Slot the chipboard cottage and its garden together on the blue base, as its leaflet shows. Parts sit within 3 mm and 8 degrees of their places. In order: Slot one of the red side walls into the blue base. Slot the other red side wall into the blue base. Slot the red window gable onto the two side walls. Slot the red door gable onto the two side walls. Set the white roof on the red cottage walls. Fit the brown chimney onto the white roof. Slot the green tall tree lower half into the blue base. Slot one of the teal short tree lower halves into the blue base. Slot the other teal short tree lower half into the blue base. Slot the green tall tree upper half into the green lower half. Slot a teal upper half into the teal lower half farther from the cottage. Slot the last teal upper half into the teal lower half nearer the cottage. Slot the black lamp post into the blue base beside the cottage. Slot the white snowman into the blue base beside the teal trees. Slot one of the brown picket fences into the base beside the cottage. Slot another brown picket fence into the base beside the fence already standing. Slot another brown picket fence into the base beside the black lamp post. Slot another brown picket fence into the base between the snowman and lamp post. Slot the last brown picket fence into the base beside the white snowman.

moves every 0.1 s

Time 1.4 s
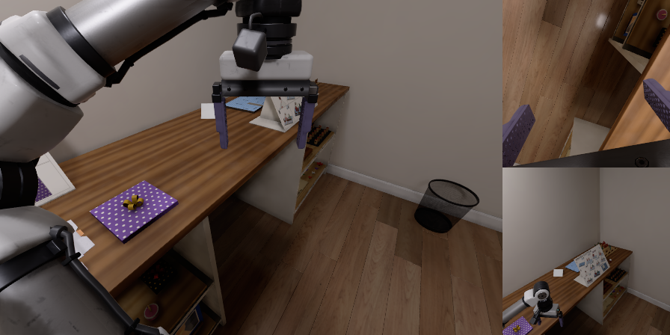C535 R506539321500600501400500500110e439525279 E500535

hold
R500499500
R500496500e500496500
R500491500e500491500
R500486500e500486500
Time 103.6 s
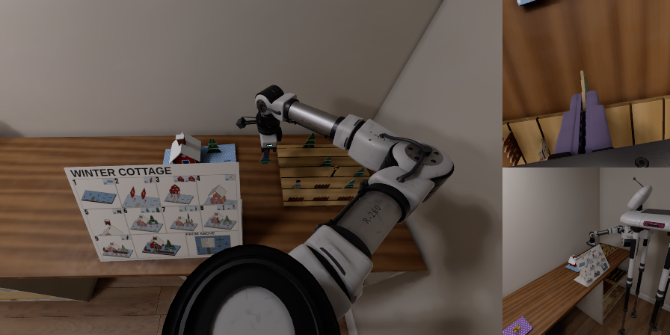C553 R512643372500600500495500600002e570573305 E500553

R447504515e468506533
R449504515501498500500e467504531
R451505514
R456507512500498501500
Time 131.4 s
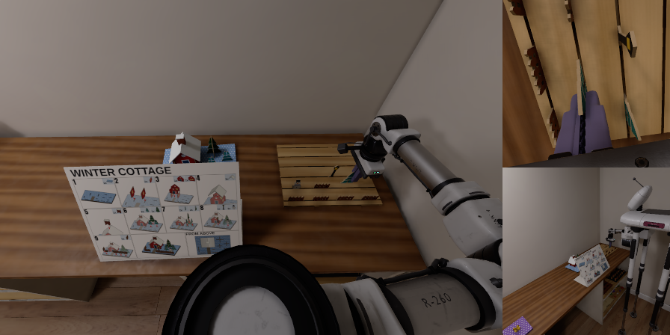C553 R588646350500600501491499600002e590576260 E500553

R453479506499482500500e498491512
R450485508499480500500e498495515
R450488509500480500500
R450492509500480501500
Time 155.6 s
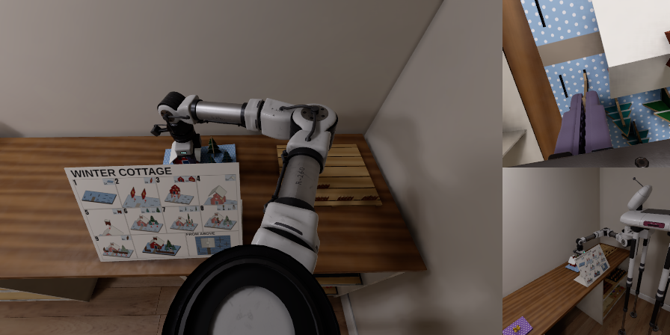C553 R451643365500600500491500600002e533574331 E500553

hold
R500502500
R499505499
R499508499
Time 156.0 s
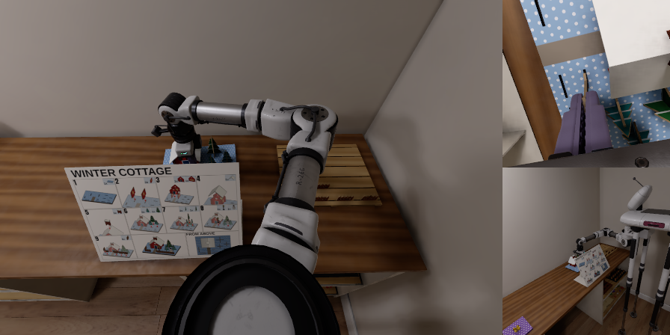C553 R451644365500600500491500600002e533575331 E500553

R500510500
R501510500e499510500
R500509500e499509500
R500505500500497500500
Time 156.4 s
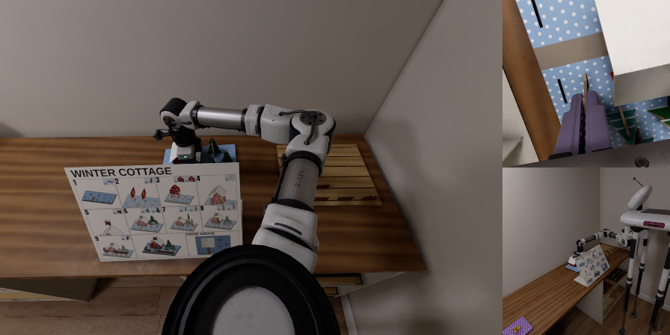C553 R451648365500600500491500600002e533578331 E500553

R500502500500494500500
R500502500500495500500
hold
hold
R500501500500499500513
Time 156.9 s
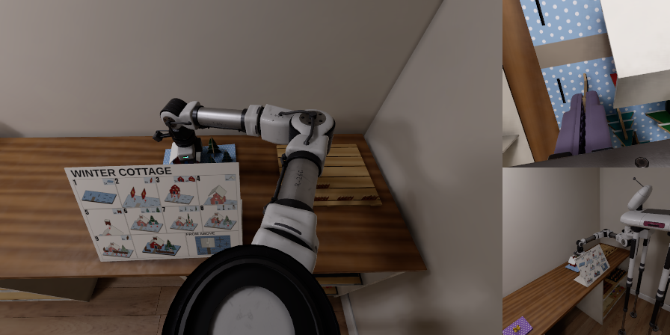C553 R451648365500600500486500599002e533578331 E500553

R500500500
hold
hold
hold
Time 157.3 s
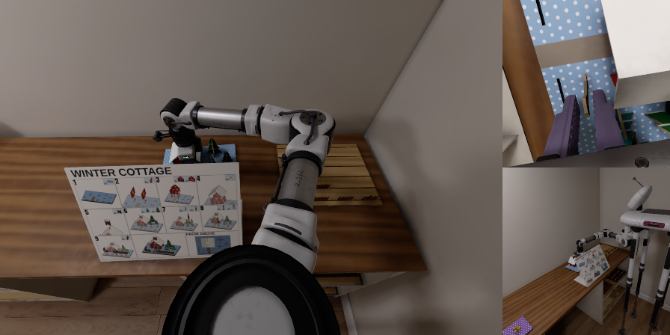C553 R451648365500600500485500599015e533578331 E500553

hold
hold
hold
hold
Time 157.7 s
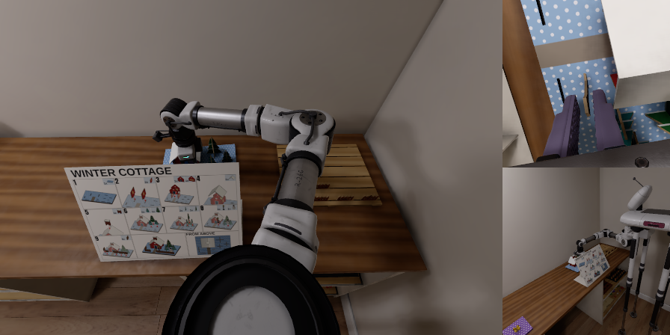C553 R451648365500600500485500599015e533578331 E500553

R500487500
R501475500
R504465500
R509464498
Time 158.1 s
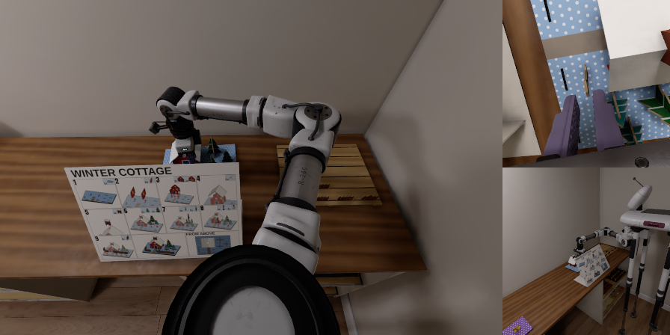C553 R452638365500600501485499599015e534573331 E500553

R525472496500501500500
R542483493499502500503
R553493491499503500500
R556498491500503500500
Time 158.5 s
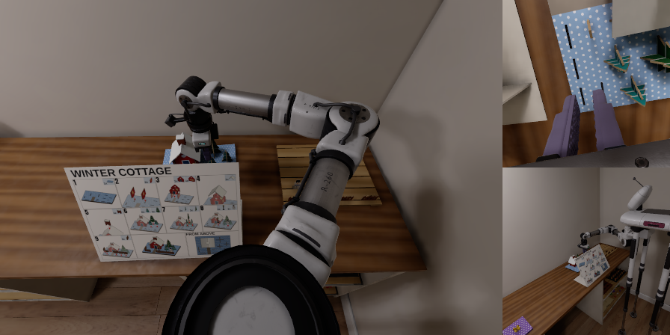C553 R469631362500600500488500599015e547568324 E500553

R556502491500502500500
R555504491500502500500
R555506490499503500500e539505465
R556507490e537505462
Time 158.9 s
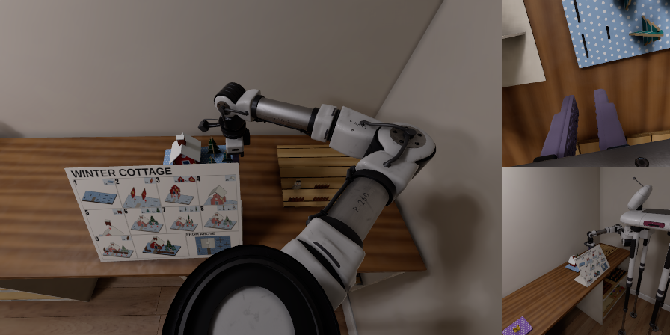C553 R492634357499600500492500600018e565569310 E500553

R556507491500502499500e533504462
R555508491500503499500
R555507491500503500500
R555509490500502500500
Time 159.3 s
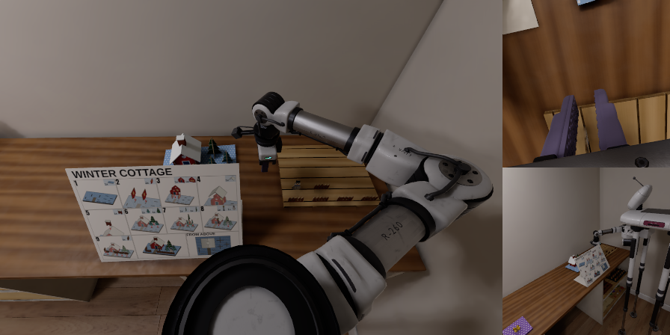C553 R515637353500600500495500600018e578571293 E500553

R554509491500502500500
R552510491500503500500
R547510492
R540510493499502499500
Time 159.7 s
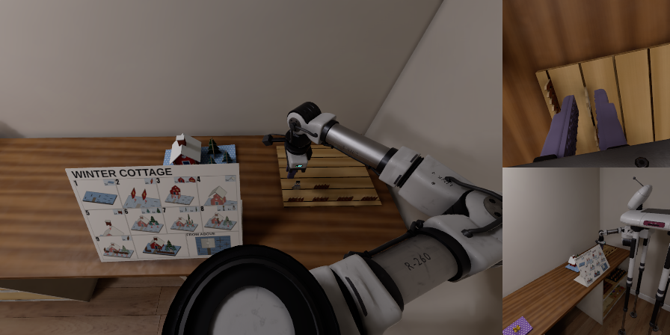C553 R536641350500600500498500600018e586572277 E500553

R528510496
R518509498500501500500
R509506499
hold
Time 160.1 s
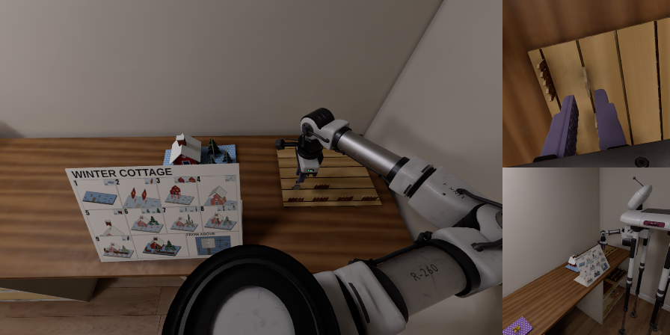C553 R543644348500600500499500600018e587573271 E500553

hold
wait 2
R499508500e500507501
R499516499
R499522499
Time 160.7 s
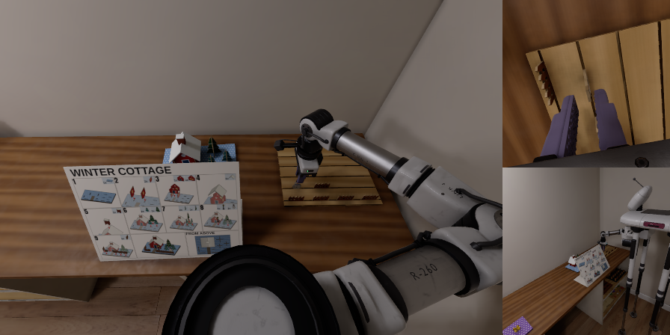C553 R543645348500600500499500600018e587574272 E500553

R500521500
R499517500
R500509500
hold
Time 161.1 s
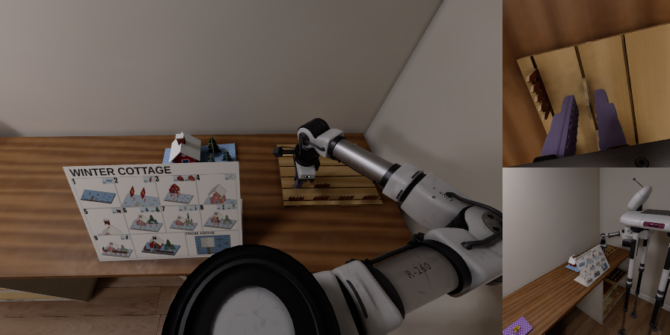C553 R542652348500600500499500600018e587577272 E500553

R500501500
R500500500500500500482
hold
hold
hold
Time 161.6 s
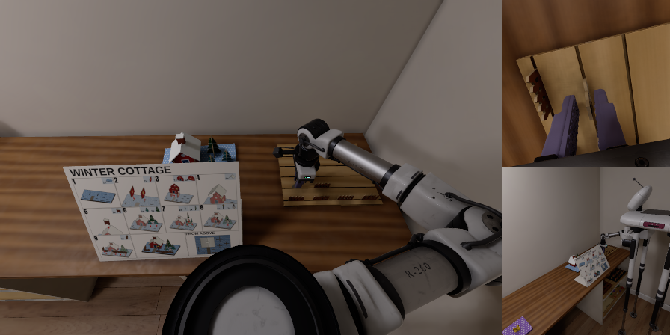C553 R542652348500600500499500600010e587577272 E500553

hold
hold
hold
hold
R499490500
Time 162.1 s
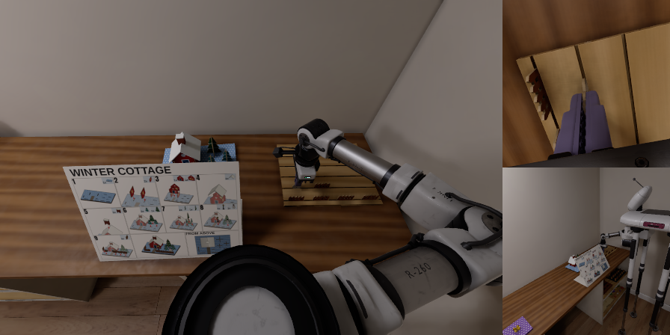C553 R542652348500600500499500600002e587577272 E500553

R496479501
R483474505
R467477510500499500500
R453485514500498500500
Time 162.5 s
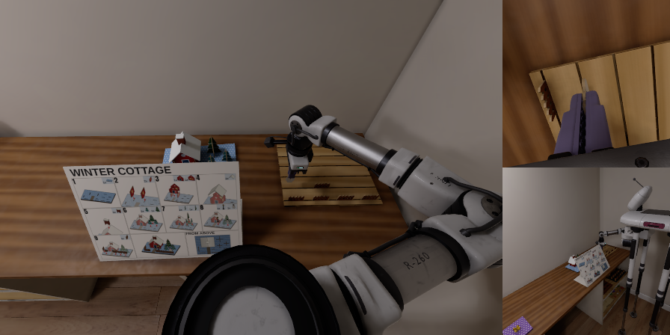C553 R533642351500600500499500600002e586572277 E500553

R447492516500498500500e482502542
R445498516500498500500
R444501516500498500500
R444503516500498500500
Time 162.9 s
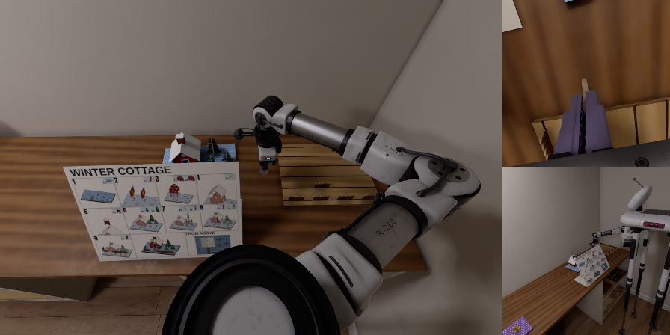C553 R510642358500600500495500600002e577573295 E500553

R444504516500498500500
R445505516500498500500
R447506516501498500500
R453508514501498500500
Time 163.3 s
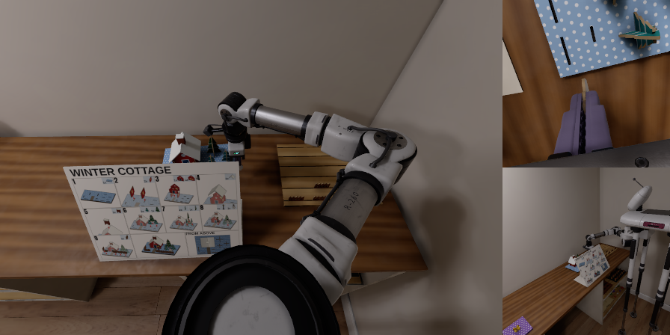C553 R488644365501600500493500600002e563574312 E500553

R460508512500498501500
R471509509
R481509506
R491506502501499500500
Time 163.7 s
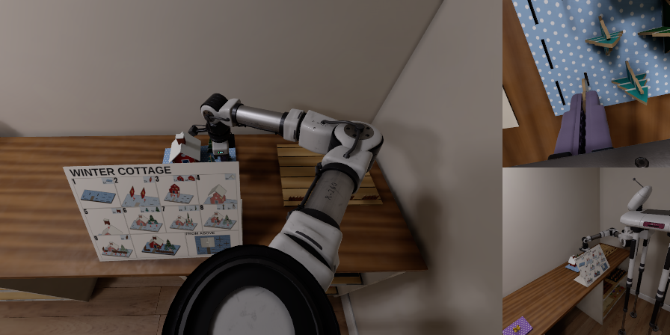C553 R477647368500600500491500600002e553577320 E500553

hold
hold
hold
R500502501
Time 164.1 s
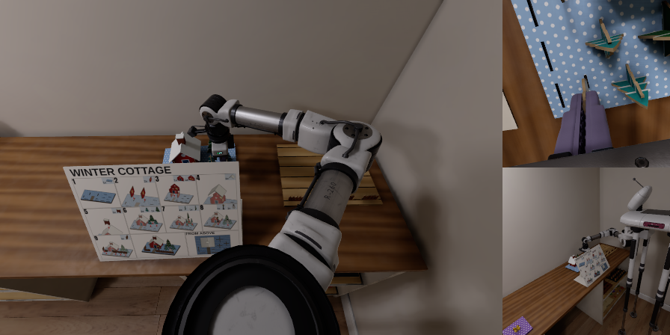C553 R477648368500600500490500600002e552577321 E500553

R501505501e501507499
R501508500
R500510500
R500509500
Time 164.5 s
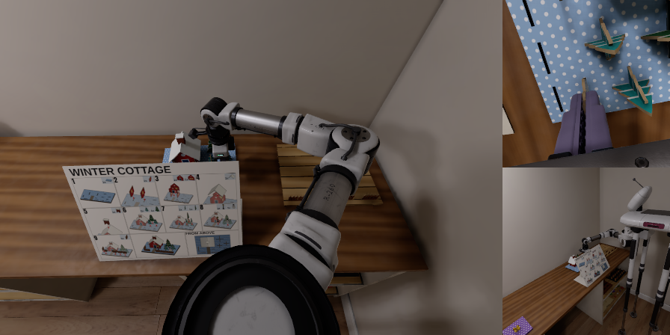C553 R477651368500600500491500600002e552579321 E500553

R500508500
R500505500
hold
R500502500
hold
R500502500500501500516
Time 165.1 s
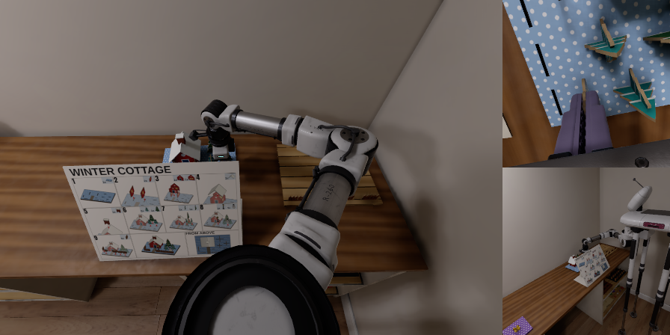C553 R477652369500600500491500600002e552580321 E500553

R500501500
R500500500500500500500
hold
hold
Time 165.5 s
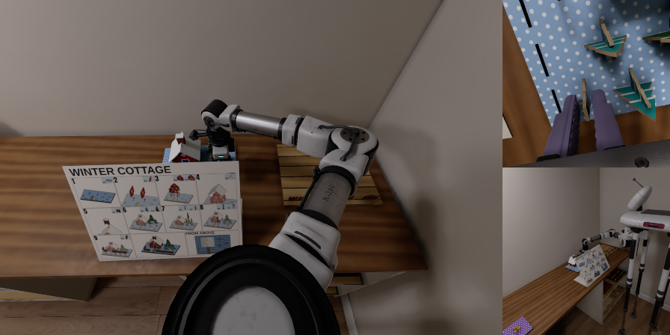C553 R477652368500600500491500600015e552580321 E500553

hold
hold
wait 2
R500489500
R502477499
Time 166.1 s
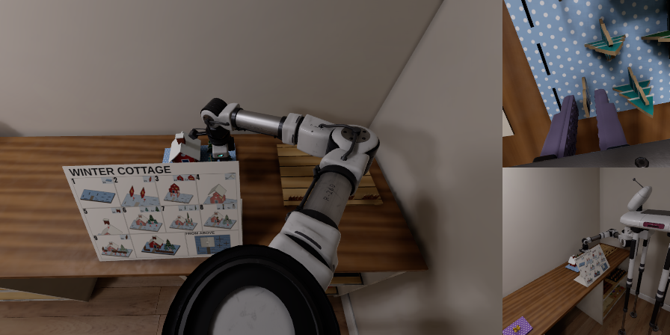C553 R477649368500600500491500600018e552579320 E500553

R508470496
R517472492500501500500
R530480485
R542489479500502500500
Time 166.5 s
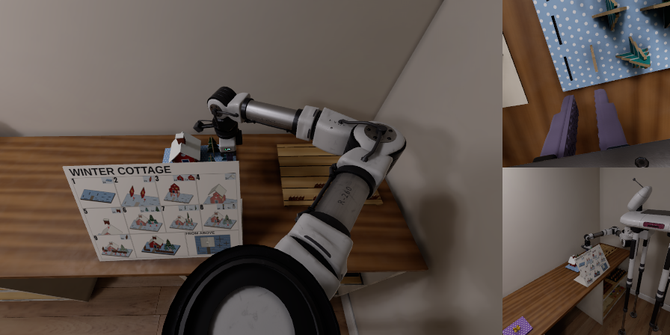C553 R486639364500600501492499600018e559573316 E500553

R548496476
R550500476500502500500
R550504475499502499500
R549505475499502499500e532503456
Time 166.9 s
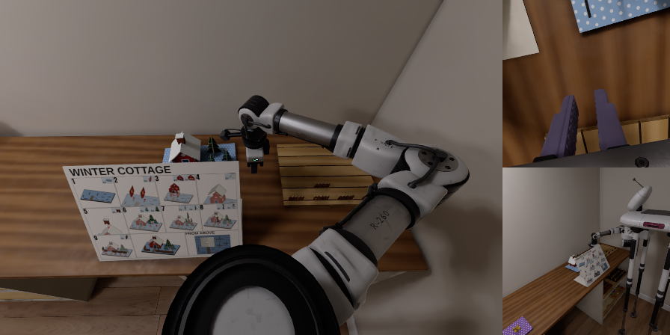C553 R506640353500600501495499600018e574572299 E500553

R548506475499502500500e528504454
R549507476
R548509476500502500500
R546509477
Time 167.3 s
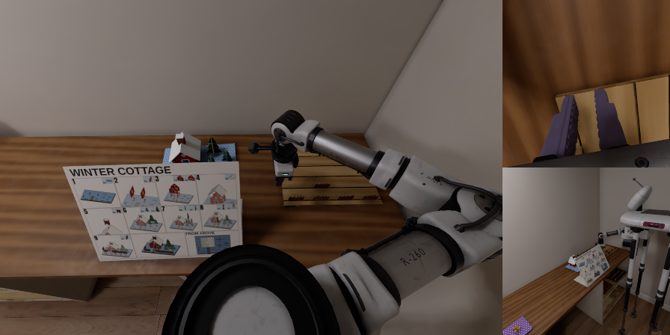C553 R526643343500600501498499600018e585573279 E500553

R540509479500502500500
R534509483
R524510488
R516510492
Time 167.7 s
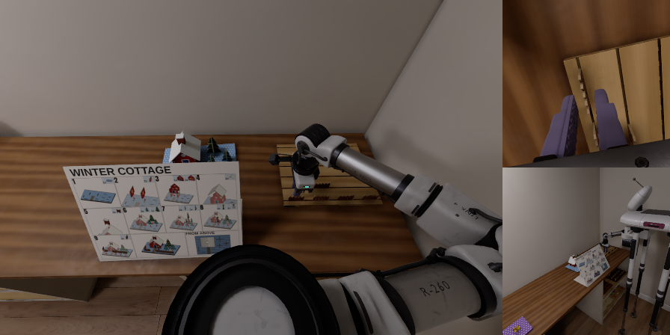C553 R538647337499600501499499600018e589573264 E500553

R508506496
hold
hold
hold
R500507501500501499500
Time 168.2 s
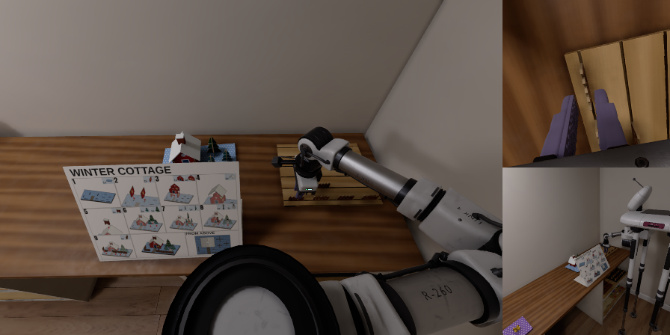C553 R540648336500600501499499600018e590574262 E500553

R500513501
R500518500
R500517500
R500513500
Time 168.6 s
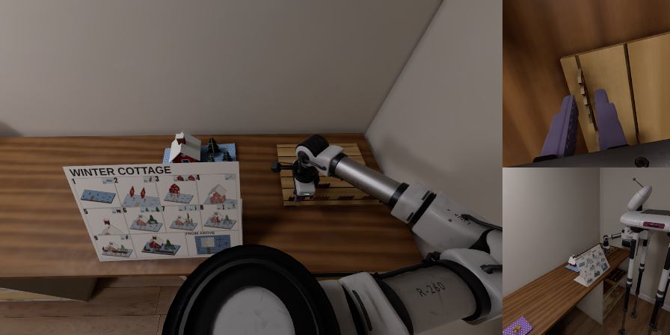C553 R540655336500600500500500600018e589577263 E500553

R500507500
R500503500
R500501500
hold
R500500500500500500482
hold
